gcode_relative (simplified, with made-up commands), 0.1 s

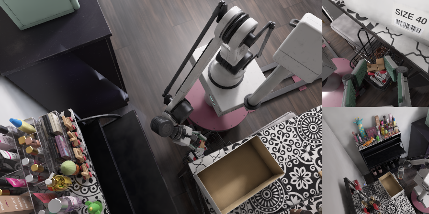R 336 304 792, -61 47 -64, 60 80 0, 38. Camera 606 435 2118, -12 -27 -96, -92 40 0

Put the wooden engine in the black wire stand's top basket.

G91 G1 X-0.1 Y0.0 Z-5.7 A0.0 B0.0 C0.0 S36.2
